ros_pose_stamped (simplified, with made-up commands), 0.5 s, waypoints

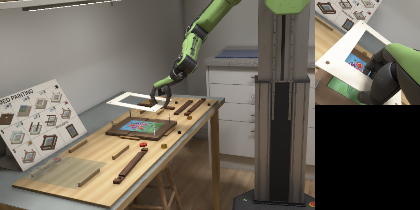R 284 -547 148, -1 -14 -99, -20 -97 14, 33, tips 15 23 124, 23 70 125, 6 71 125, -10 42 56. Base. Camera 1836 -150 648, -92 -24 -30, -23 97 -7
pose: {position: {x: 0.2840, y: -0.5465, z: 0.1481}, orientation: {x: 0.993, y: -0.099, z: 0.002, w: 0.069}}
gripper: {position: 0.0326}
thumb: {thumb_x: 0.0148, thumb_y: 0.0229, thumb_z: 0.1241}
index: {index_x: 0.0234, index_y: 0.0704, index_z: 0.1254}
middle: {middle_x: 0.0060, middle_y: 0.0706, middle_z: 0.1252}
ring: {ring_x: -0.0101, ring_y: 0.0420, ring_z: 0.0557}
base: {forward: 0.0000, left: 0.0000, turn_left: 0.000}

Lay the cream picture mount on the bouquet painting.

pose: {position: {x: 0.2861, y: -0.5478, z: 0.1001}, orientation: {x: 0.993, y: -0.108, z: 0.003, w: 0.037}}
gripper: {position: 0.0176}
thumb: {thumb_x: 0.0168, thumb_y: 0.0430, thumb_z: 0.1190}
index: {index_x: 0.0227, index_y: 0.0594, index_z: 0.1233}
middle: {middle_x: 0.0063, middle_y: 0.0604, middle_z: 0.1220}
ring: {ring_x: -0.0101, ring_y: 0.0417, ring_z: 0.0564}
base: {forward: 0.0002, left: 0.0000, turn_left: -0.001}
